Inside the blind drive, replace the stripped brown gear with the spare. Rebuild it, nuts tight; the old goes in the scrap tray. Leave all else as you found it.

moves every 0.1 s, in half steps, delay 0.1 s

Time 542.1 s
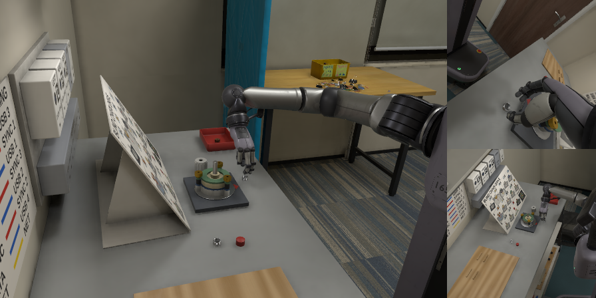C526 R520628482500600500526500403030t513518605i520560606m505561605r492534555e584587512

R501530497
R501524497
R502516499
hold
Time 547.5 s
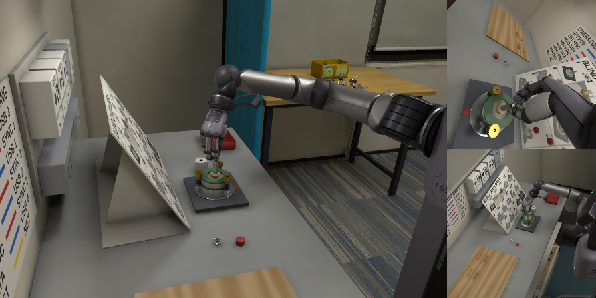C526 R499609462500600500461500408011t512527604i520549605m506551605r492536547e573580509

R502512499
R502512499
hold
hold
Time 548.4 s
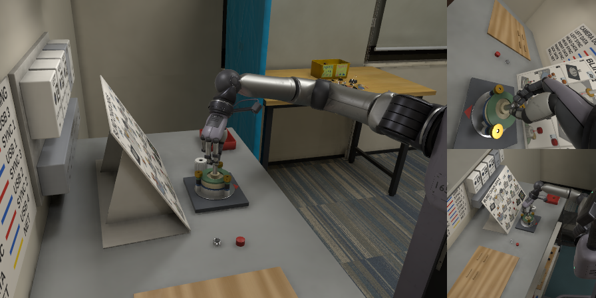C526 R499613462500600500461500408011t512527604i520549605m506551605r492536547e574581509

R500532500
R500526500
R499520498
R501512497
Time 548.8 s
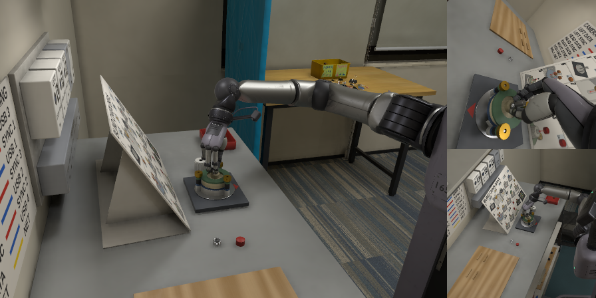C526 R499618462500600500461500408011t513527604i520549605m506551605r492536547e575581509

hold
hold
hold
R500498500500498500500t500506499i500498500m499496499
Rt500502500i500499500m500499500
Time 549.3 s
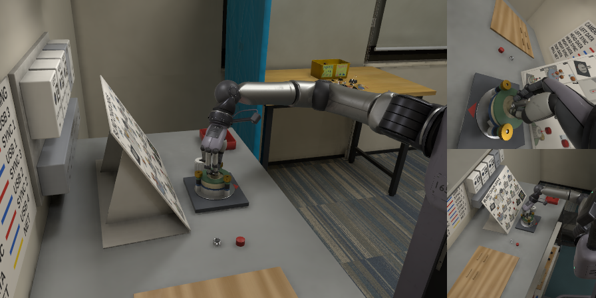C526 R499619462500600500461500408011t512527604i520549605m506551605r492536547e575581509

Rt500499500i500501500m500501500
Rt500498500i500502500m501502500
R501500497t500497500i500504500m500503500
R501498497t500496500i500504500m500504500
R501488497t500493500i500509500m500507500r500499504
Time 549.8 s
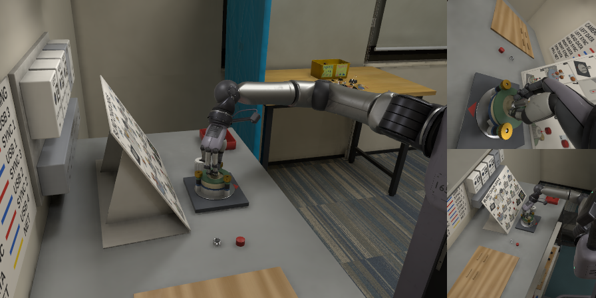C526 R499619462500600500462500408017t512524605i520553606m506554605r492536547e575581509

R502474499500502500500r500498505
R502456499r500498506
R502444495t500499500r500499504
R502442472500498500500r500500503
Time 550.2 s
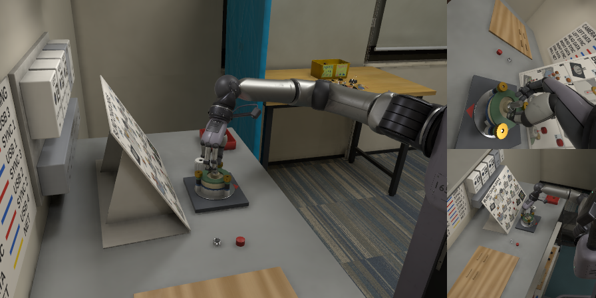C526 R499615462500600500461500408030t512518605i520561606m506560605r492534553e574581509

R503446445500496500500r500500502
R505464408500492500500
R506480378500490500500
R507494360500490500500
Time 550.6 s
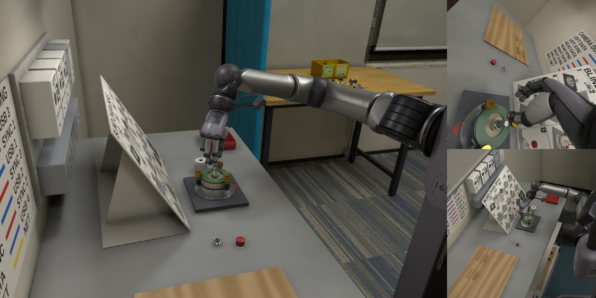C526 R499606452500600500464500407030t512518605i520561606m506560606r492534555e571579507

R509500354500490500500
R509502354500490500500
R510508360498490501500
R508530379498490501500
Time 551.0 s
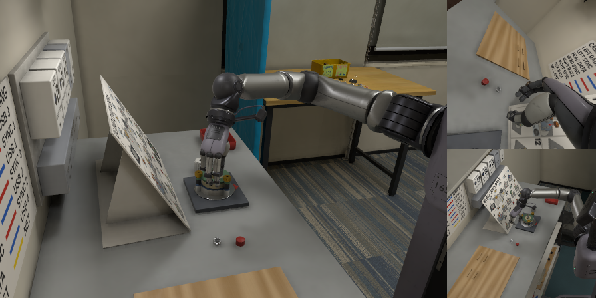C526 R500606427500600501470501405030t512518605i520561606m506560606r492534555e561573500

R507552407498492501500
R504574442500492500500
R502584470
R503578487498496501500
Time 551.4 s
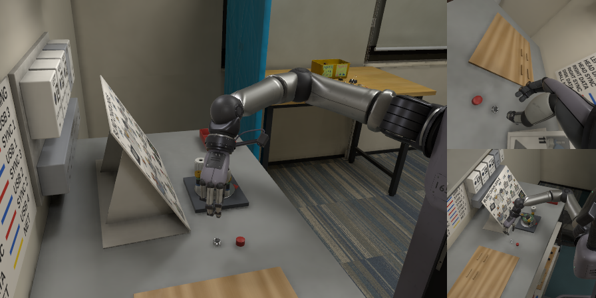C526 R501616412500600501475501403030t512518605i520561606m506560606r492534555e553569491

R503562496498496501500
R502536499
hold
hold
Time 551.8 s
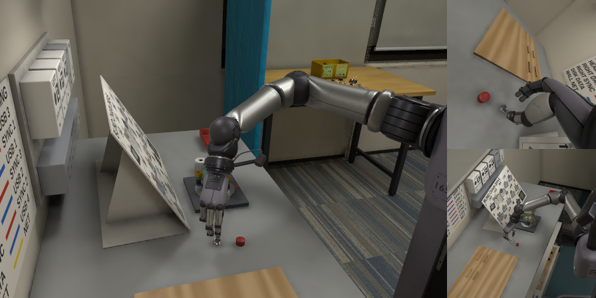C526 R501626411500600500477500403030t512518605i520561606m506560606r492534555e552571490

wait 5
R504498498
hold
hold
hold
R501514502
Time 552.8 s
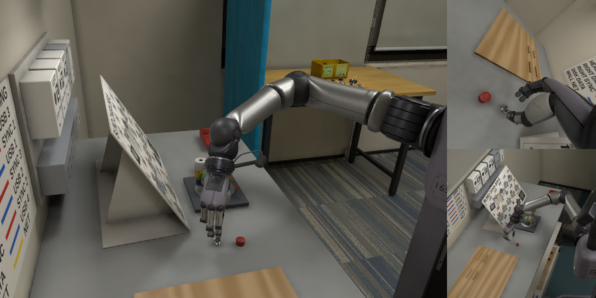C526 R501626411500600500477500403030t512518605i520561606m506560606r492534555e552571490

R501528502
R501538502
R502534499
R502530499
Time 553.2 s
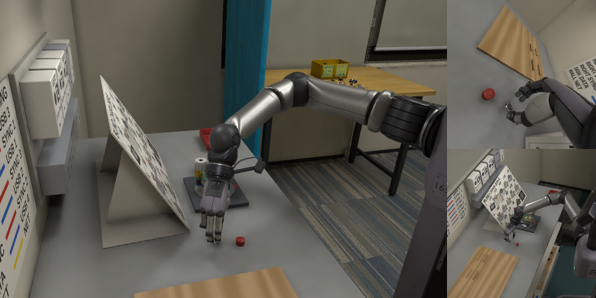C526 R501631411500600500477500403030t512518605i520561606m506560606r492534555e552572490

R502524499
R502516499
hold
hold
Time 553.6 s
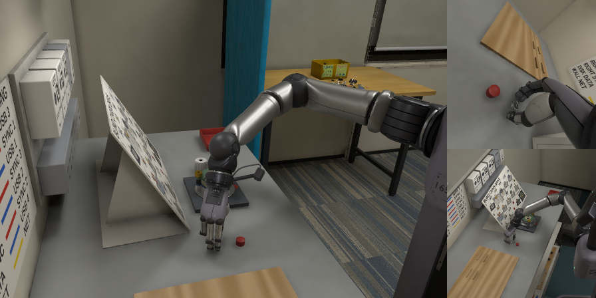C526 R501635411500600500477500403030t512518605i520561606m506560605r492534555e551573489

hold
Rt500506500i500493500m500494500
hold
Rt501507500i500493500m500494500
Rt501507500i500493500m500494500
